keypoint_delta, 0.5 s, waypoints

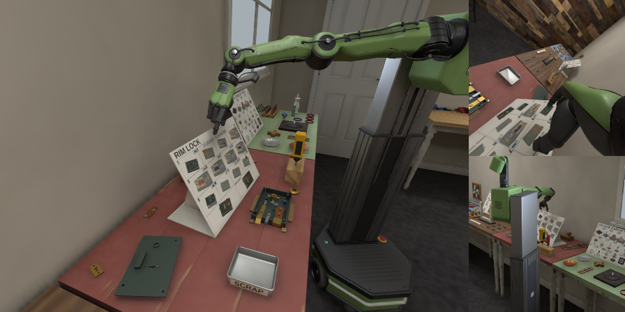R -40 244 690, -17 98 4, -24 0 -97, 48, tips 15 4 125, 15 90 125, 6 44 75, -10 40 66. Base. Camera 550, 2 45 89, 100 -3 0

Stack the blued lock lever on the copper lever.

R499501505501500499501500499t500500500i500500500m500500499r500500500 B487501381
